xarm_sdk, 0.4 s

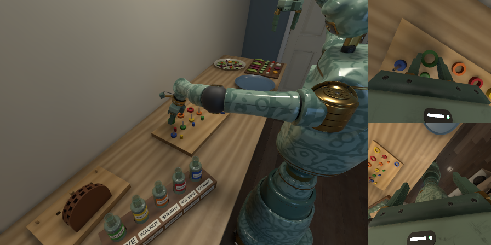R 310 -303 461, 0 0 -100, -56 -83 0, 110. L 648 215 67, 30 11 -95, 29 -96 -2, 38. Base. Camera 131 814 653, 47 -64 -61, -82 -58 -2
right.set_servo_cartesian([310.3, -303.2, 460.9, -179.8, 0.1, -34.1])
right.set_gripper_position(850)
left.set_servo_cartesian([648.1, 214.9, 67.1, -178.9, -18.7, 16.2])
left.set_gripper_position(294)
base.move(0.0, 0.0, 0.0)

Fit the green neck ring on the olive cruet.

right.set_servo_cartesian([309.9, -302.3, 461.2, -179.9, 0.0, -34.1])
left.set_servo_cartesian([615.6, 300.9, 108.3, -176.1, -18.7, 17.2])
left.set_gripper_position(217)
base.move(-0.1, 0.1, 0.0)
